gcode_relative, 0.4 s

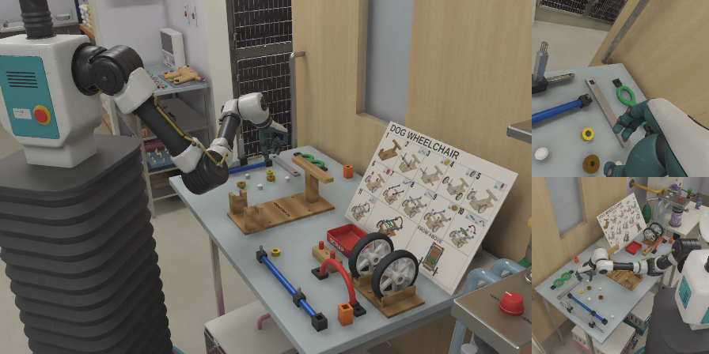R 474 -404 95, 0 0 -100, 96 -28 0, 39, tips 15 20 124, 24 74 126, 6 74 125, -10 40 66, -21 39 59. Base. Camera -1012 -903 734, 86 30 -42, 31 -95 -5

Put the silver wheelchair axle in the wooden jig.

G91 G1 X10.4 Y52.6 Z0.0 A-0.3 B0.1 C16.9 S39.3
